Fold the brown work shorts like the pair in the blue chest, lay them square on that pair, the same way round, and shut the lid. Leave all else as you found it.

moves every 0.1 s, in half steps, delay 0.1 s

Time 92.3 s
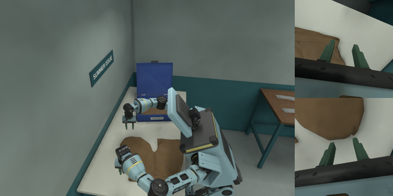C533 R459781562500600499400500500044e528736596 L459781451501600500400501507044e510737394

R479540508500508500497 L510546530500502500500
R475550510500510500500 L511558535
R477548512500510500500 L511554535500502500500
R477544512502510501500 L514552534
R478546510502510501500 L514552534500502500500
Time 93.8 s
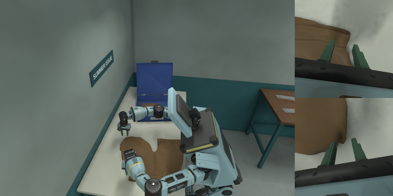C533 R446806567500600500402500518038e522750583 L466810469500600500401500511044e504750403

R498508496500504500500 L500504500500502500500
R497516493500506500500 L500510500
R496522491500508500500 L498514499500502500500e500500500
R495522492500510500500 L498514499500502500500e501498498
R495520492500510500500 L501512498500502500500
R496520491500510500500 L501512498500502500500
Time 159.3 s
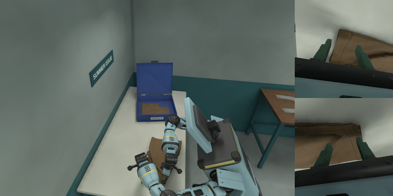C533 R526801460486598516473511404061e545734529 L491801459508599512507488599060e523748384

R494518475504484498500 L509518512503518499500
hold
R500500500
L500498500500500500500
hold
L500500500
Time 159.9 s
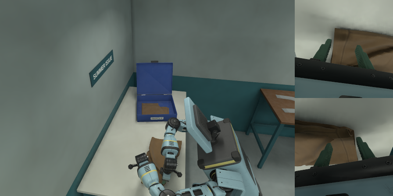C533 R525803456486598517483514403061e545737522 L493803461510599512518486597060e522750386

hold
L502500501
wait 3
R498512499 L500512500
R498524499 L500522500
R498530499 L500530500
R498528496 L500528500
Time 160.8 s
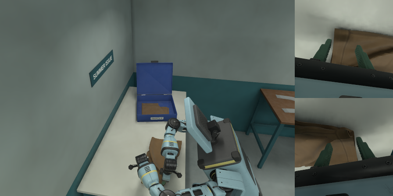C533 R525806456485598517483514403061e544738522 L493806461510599512518486597060e522751386

R498526496 L500528500
R498526499 L498526499
R498528499 L500528500
R498526499 L500526500
R498516499 L500516500
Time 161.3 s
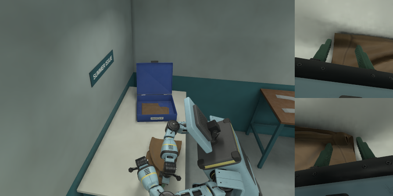C533 R524813455486598517483514403061e544742521 L493813461510599512518486597060e522755386

hold
hold
L500500500
hold
hold
R503500499
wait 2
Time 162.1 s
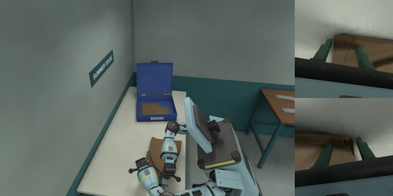C533 R525815455486598517483514403061e544744520 L493815461509599512518486597060e522756387

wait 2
R500502500 L500504500
R499506502 L500506500
R499508502 L502508501
R499506502 L502508501
R499506502 L502508501
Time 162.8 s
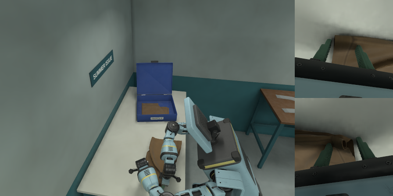C533 R524816455486598517483514403061e544744520 L493816462510599512517486597060e522757387

R499508502 L500508500
R497508501 L499508502
R497506501 L499508502
R497508501 L501508503
R497508501500502500493 L501508503502500501493
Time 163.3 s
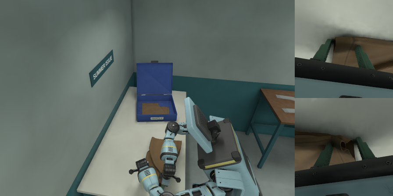C533 R524817456485598516483514402060e544745520 L493818462509599512517487598060e522757387

hold
R499506502
R498506503502500501500
R498506503502500501493 L501506503501502498492
hold
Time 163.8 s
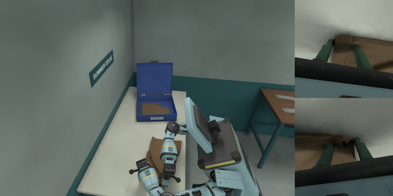C533 R524818455485598516482513402048e544745521 L493818461508599512517487598047e522757387

R500506504502500501493 L501506503503500499493
hold
L501506503
R500506504501500498500
R500506504501500498492 L501506503501500498493
hold
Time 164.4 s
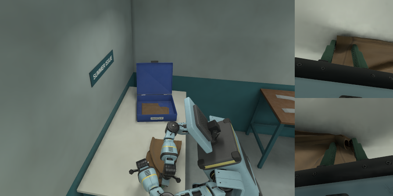C533 R524818455485598516482513402041e544745521 L493818462508599512517487598040e522757387

R499506502 L501506503
hold
R499508502500500500493 L501506503501500498492
L501508503
hold
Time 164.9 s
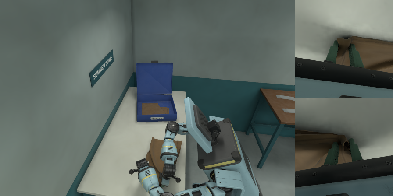C533 R524818456485598516482513402027e544745521 L493818462509599513517486597027e522758387

hold
R497506501501500498493 L501508498500500500493
hold
R498508499500500500500 L499508497
hold
R500506500499500502492 L499508497498500499492
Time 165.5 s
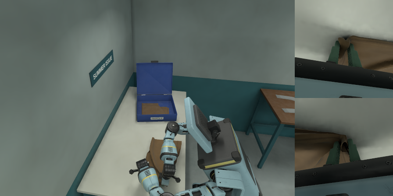C533 R524818456486597517482514403021e544745521 L493818462509599514517485597020e523758386

hold
R499508497498500499492 L498510496497500501494
hold
R500510500499500497494 L498510496498500499495
R500510500500500500494 L498508496498500499495
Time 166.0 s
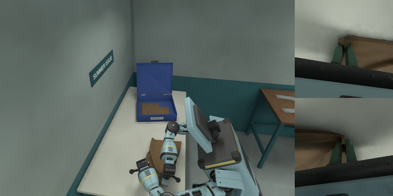C533 R524817456485597517482514403012e544745521 L493818462509599513518485597009e522758387

R501510498500498500495
R501508498498498499495
R501508498498500499495
hold
hold
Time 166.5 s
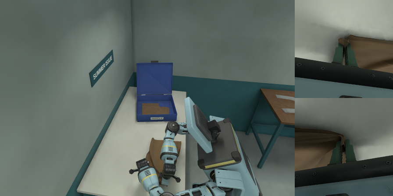C533 R524817456485597517482514403009e544745521 L493818462509599513518485597007e522758387

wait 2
R501502503 L498500499
R503494507499498497500 L499492502
R502488508 L500484504497500501500
R502484508 L500480507
R503478514496500500500 L502476513495500501500
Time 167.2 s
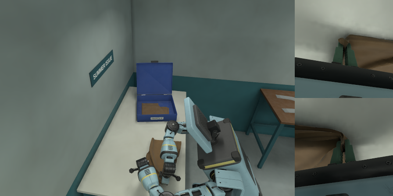C533 R524815457485598516483514402008e544744522 L493816463509599512518487598007e522757387

R505474519493500500500 L501472517492500502500
R503472523490500501500 L502470520492500502500
R504472521490500501500 L504470521492500502500
R504472521492500502500 L504472521489500503500
R504474521492500502500 L504472521491500504500
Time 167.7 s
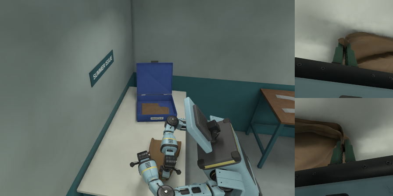C533 R525808462485598509483506402008e544740531 L494808468507600505518494598007e521752394

R504472521490500501500 L504472521491500504500
R504472521491500499500 L502470520491500504500
R505474522490500501500 L503472523489500503500
R504474524489500503500 L503474523489500503500
R504474524489500503500 L504474524489500503500
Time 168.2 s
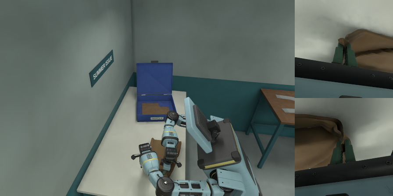C533 R526801468483599500483497401008e545737543 L495801473504600495518504598007e520747403

R505474522488502500500 L505474522489500503500
R505474522488502500500 L505474522489500503500
R503474523489500503500 L504474524488500504500
R503474523489500503500 L504474524488500504500
R505476522490500501500 L505476522489500503500
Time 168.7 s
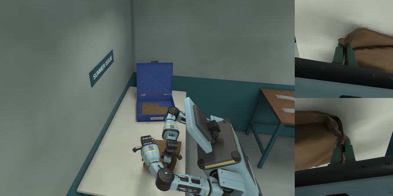C533 R527794474481598490483487402008e548735555 L496794480501599485517514597007e521741414

R503486514493500500500 L503486514
hold
L499500497499500502500
hold
hold
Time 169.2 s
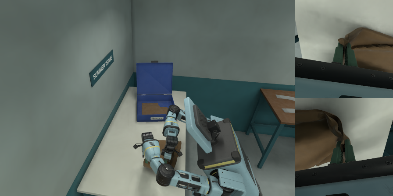C533 R528791476481597486483483403008e550735561 L497791482500598481517518597007e522739420

hold
hold
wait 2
B500497500
B500493500
B500488500
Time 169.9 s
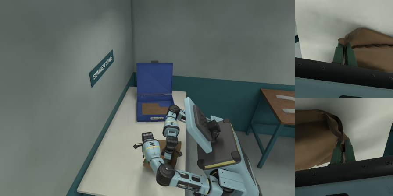C533 R528791477481597486483483403008e550735561 L497791482500598482517518597007e522739420

B500484500
B501480501
B501476501
L499500502 B501472501
B500469500
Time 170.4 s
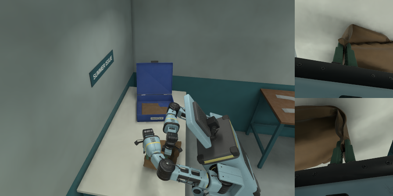C533 R529791487481597486483483403008e551735570 L498791492500598481517518597007e523739429

B501466500
B501464501
B501463501
B501462501
B501462501
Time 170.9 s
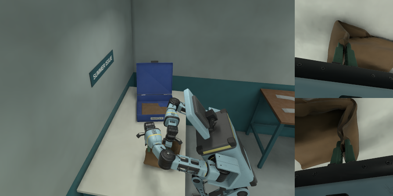C533 R532791505481597486483483403008e554735588 L501791511500598481517518597007e526739447

B501462501
B501463501
B501464501
B501466501
B501469500
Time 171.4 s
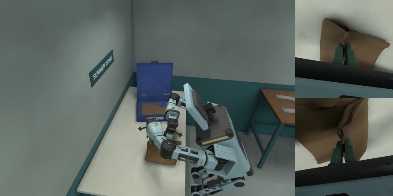C533 R535791525481597486483483403008e557735607 L504791530500598481516518597007e530739466

B500472500
B500475500
B501478501
B501482501
B500487500
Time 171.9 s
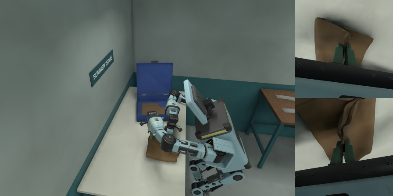C533 R538791538481597486483483403008e559735622 L506791543500598481516518597007e532739480

B500492500
hold
hold
hold
hold
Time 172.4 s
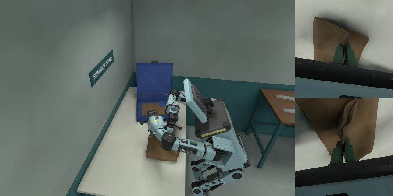C533 R538791541481597486483483403008e559735625 L507791546500598481516518597007e532739484

hold
R501506510499500502500 L501506510
R503512518 L503512518
R504516524496500502500 L503516523
R504516524496502502500 L503516523502502501500
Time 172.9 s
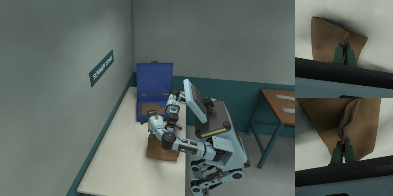C533 R538793543480597485484482403008e560736627 L507793548500598481516518597007e533740486

R503516523496502502500 L503516523
R504514521 L503514523503500499500
R503514523496500502500 L503514523
R503516523 L503516523
R503516523496502502500 L503516523500502500500
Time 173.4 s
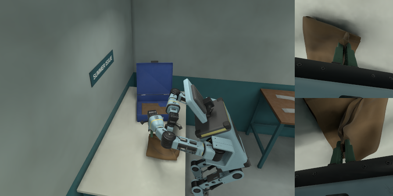C533 R539797550478596482483478404008e563739635 L507797554501599483517517597007e533742491

R503516523 L503514523
R503514523498502503500 L504514521503502499500
R503514523498500503500 L504516521
R503518523496500502500 L503518523
R504520524 L502520524
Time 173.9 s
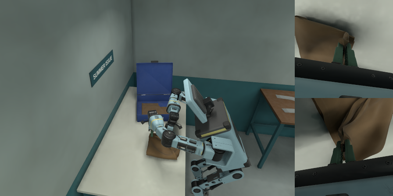C533 R540801556475595480483476404008e566742642 L508801560501599484518516597007e534745496

R504520524499502502500 L503520523502500501500
R503520523498502503500 L503520523
R504520521498500503500 L503520523
R504520524498500503500e516508519 L504520524
R503520525 L503520523503500499500
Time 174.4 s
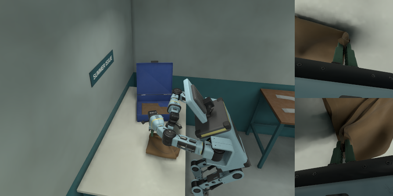C533 R540807562473594479483474405008e570747648 L509807567501599485518515597007e536748503

R504518521499500502500 L504518521
R502512513499500502500 L501510514
hold
hold
hold
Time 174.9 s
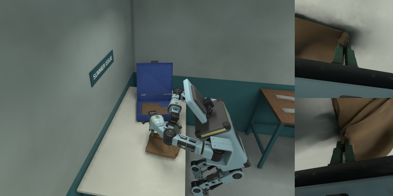C533 R541810565471593478483473405008e574748652 L510810570501599486518514597007e538751507

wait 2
L500500500
R501504503 L501504503
R501508505 L503508507
R503510507 L504512509
R503510507 L504510509502500501500
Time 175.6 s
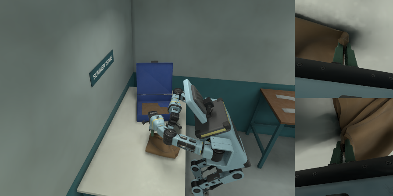C533 R541811566471593478483473405008e574749653 L510811571501599486518514597007e538752507

R503510507 L504510509503500499500
R502510504498500499500 L502510508
R501506503
R501502503 L501502503
hold
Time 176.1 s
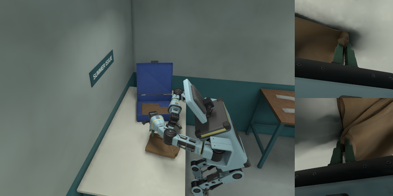C533 R542813567472593477483472406008e575750654 L510813573501599487518513598007e539753509

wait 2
R500500500502500501512 L500502500500500500513
R498500499502500501532 L502500501503500499533
R500498500502500501500 L501498503505500499500
R500494504503500499516 L500494504507500500519
R502490508504500498500 L500490507508500498500
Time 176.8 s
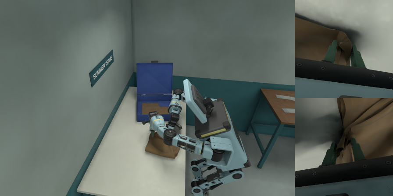C533 R542813567471593478483473405040e575750654 L511813573502599489518511598039e538753508

R503488514505500496503 L500488512508500498503
R505486515505500496500 L501486514508500498500
R505486515505500496504 L502486515507500500503
R505486515505500496500 L502486513507500500500
R504484512505500496505 L500484512508500498505
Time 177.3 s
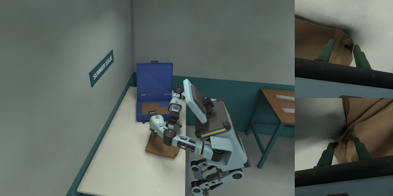C533 R543809571474595482482477404050e576747655 L511810576503600496518503598050e538752507

R504472505505498496500 L497472505
R507460497508498495505e491464488 L497460498503500499505
R509452494509500494500 L494452494500500500500
R510452492509500494505 L492452493500500500505
R509454494509498494500 L494454494
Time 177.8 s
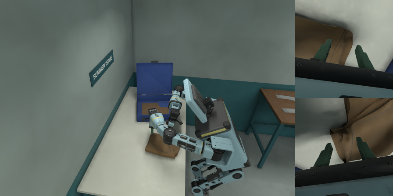C533 R544801572478597488482484403060e575740653 L510801577503600500518499598060e538748506

R509452494509498494505 L494452494500500500505
R509452494509500494500 L494452494
R509456494509500494500 L494456494
R505472496 L498472496
hold
